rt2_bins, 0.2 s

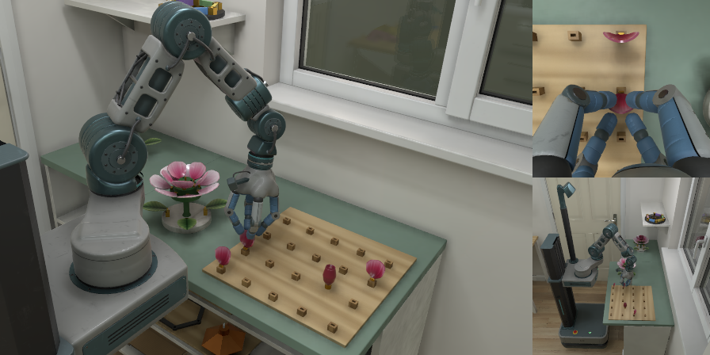R 427 -35 76, -19 0 -98, 69 71 -14, 24, tips 0 -21 157, 21 0 157, 0 22 157, -21 0 158. Base. Camera -416 -664 771, 73 51 -47, 59 -81 4

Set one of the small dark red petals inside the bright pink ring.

0 127 128 123 128 128 128 217 128 128 128 128 128 128 128 128 128 128 128 128 128 128 128
